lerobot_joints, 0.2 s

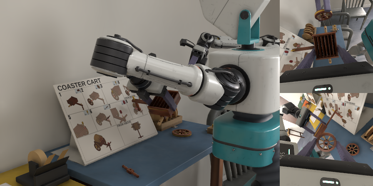R joints 116 67 -104 116 -36 61 9, 373 -107 233, -7 78 -62, 48 -52 -71, 83. L joints 129 59 -126 129 -45 34 -42, 365 53 176, 7 -76 -65, -100 -9 0, 88. Torso joints 283. Camera -361 1077 492, 62 -76 -21, -78 -63 -1
{"right_j1.pos": 115.8, "right_j2.pos": 67.0, "right_j3.pos": -103.5, "right_j4.pos": 115.9, "right_j5.pos": -36.0, "right_j6.pos": 61.0, "right_j7.pos": 8.6, "right_grip.pos": 65, "left_j1.pos": 128.9, "left_j2.pos": 59.1, "left_j3.pos": -126.5, "left_j4.pos": 129.0, "left_j5.pos": -44.7, "left_j6.pos": 33.6, "left_j7.pos": -42.2, "left_grip.pos": 69, "t1.pos": 282.9}

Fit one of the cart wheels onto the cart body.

{"right_j1.pos": 116.0, "right_j2.pos": 65.4, "right_j3.pos": -105.8, "right_j4.pos": 117.7, "right_j5.pos": -33.5, "right_j6.pos": 55.4, "right_j7.pos": 7.5, "right_grip.pos": 55, "left_j1.pos": 129.1, "left_j2.pos": 59.3, "left_j3.pos": -126.3, "left_j4.pos": 129.0, "left_j5.pos": -44.6, "left_j6.pos": 33.8, "left_j7.pos": -42.2, "left_grip.pos": 58, "t1.pos": 281.5}
